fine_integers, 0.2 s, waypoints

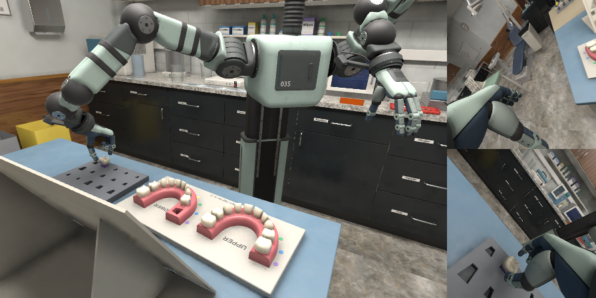R 140 -624 57, -1 0 -100, -76 65 1, 23, tips 13 14 104, 13 64 105, 5 37 62, -9 34 55. L 472 45 230, 0 0 -100, -100 0 0, 81, tips 13 10 103, 18 -89 104, 3 -89 105, -11 -90 102. Base. Camera 933 -408 395, -90 19 -39, 20 98 2
13964,-62449,5661,13189,-28415,-49,2343,1269,1436,10425,1279,6390,10512,479,3688,6213,-877,3355,5513,47170,4547,22986,22211,-22214,-41,8060,1261,1027,10332,1775,-8898,10428,337,-8947,10526,-1056,-9014,10208,0,0,0

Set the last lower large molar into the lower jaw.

13997,-62468,4442,13260,-28385,-27,2349,1278,1424,10426,1273,6376,10509,473,3701,6227,-879,3355,5523,47182,4555,22977,22207,-22212,-34,8060,1259,1027,10332,1776,-8897,10428,337,-8946,10526,-1057,-9014,10208,-17,-2,-1
